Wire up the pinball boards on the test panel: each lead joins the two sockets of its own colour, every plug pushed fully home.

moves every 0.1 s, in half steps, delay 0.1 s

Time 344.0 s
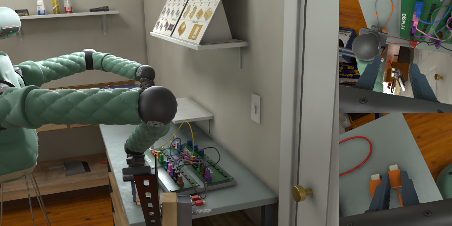C517 R462690585506580440401500490019e487576517 L474626654511573433599499516049e380576781

hold
R498490499
R499478497503500497500
R501456498507504492500
R501434496509508486500
R501414496512510483500e486448463
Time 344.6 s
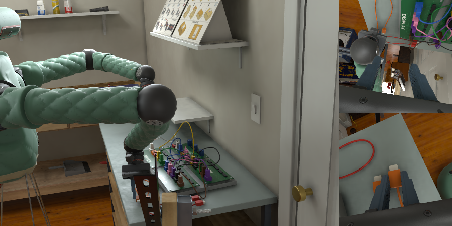C517 R462686585508581442400503491019e486574514 L475626654511573433599499516049e380576781

R501404496515510482500e481442459
R503398497515512482500e477442451
R506398496515512482500e474448448
R505396498518514481500e471450445
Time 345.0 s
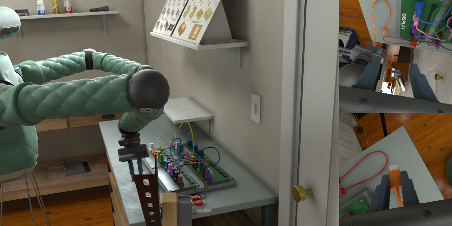C517 R463663585515586451402519502019e480558501 L474626653511573433599499516049e380576781

R505394498520514480500e467452444
R505398498520514480500e466456447
R505396498520516480500e465460449
R507396498519516481500e464464451
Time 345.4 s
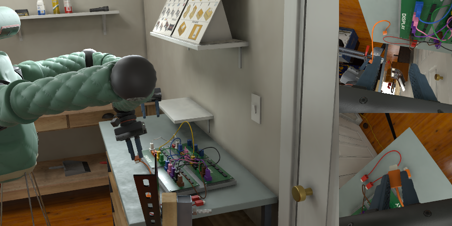C517 R465643585523589461406531514019e473549490 L474626653511573433599499516049e380576781

R510394502521516482500e463466450
R513396505522516480500e465468456
R513396505524516481500e466474460
R517394506523516483500e467476463
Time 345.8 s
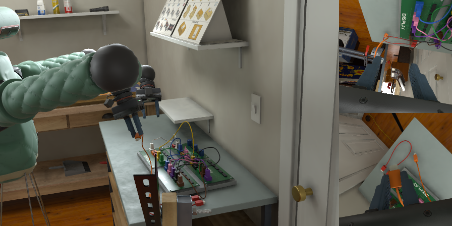C517 R467621585532591472414540531019e464541479 L474626653511573433599499516049e380576781

R518400509523514483500e471482468
R521396512525516484500e472480473
R523398513525516484500e476482479
R526398516526514486500e479484482
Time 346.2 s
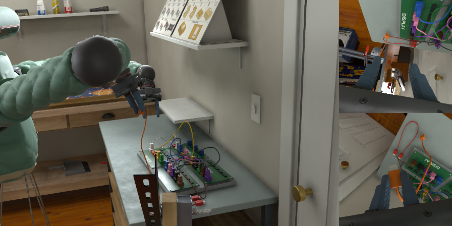C517 R472598587541590485424543549019e456535470 L475626653511573433599499516049e381576781

R527398518526514486500e483484488
R530396517526516486500e486484493
R530400517526514486500e489486496
R527398518524512487500e492484499
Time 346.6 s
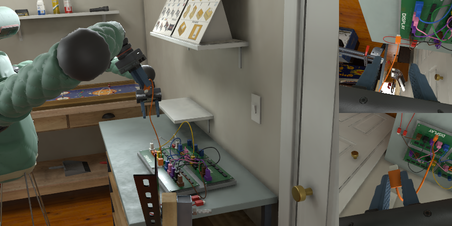C517 R479573590551586498437538567019e449530465 L475626653511573433599499516049e381576781

R524396515523512489500e494484504 L498496499
R521404514520510492500e495482507 L500496494498498499500
R519412513518508492500e497482509 L504496482498494499500
R515434512515508493500e503490510 L510498467498492499500
